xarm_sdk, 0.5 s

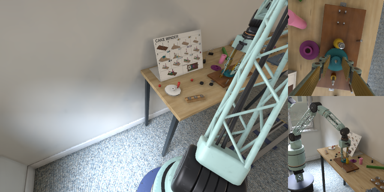R 450 -768 63, 0 0 -100, -100 2 0, 44. Base. Camera 51 174 608, 61 -31 -73, -46 -89 0
arm.set_servo_cartesian([449.6, -767.9, 63.4, 179.8, 0.1, -90.9])
arm.set_gripper_position(215)
base.move(0.0, 0.0, 0.0)

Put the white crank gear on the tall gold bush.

arm.set_servo_cartesian([451.4, -756.7, 94.9, 179.8, 0.1, -90.9])
base.move(0.0, 0.1, 0.0)
